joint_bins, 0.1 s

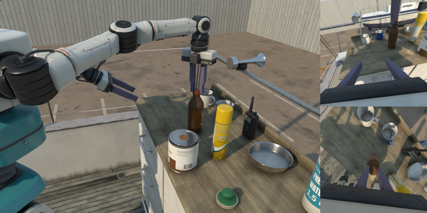R joints 99 3 101 33 75 91 151, 610 -444 203, 0 -3 -100, -12 -99 3, 31. L joints 77 14 -98 92 -151 36 -121, 564 -153 139, 56 -64 -53, -75 -66 0, 90. Torso joints 379. Camera -263 -740 609, 78 42 -47, 47 -88 0

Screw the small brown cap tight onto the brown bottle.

128 128 128 128 128 128 128 99 128 128 128 128 128 128 128 179 128
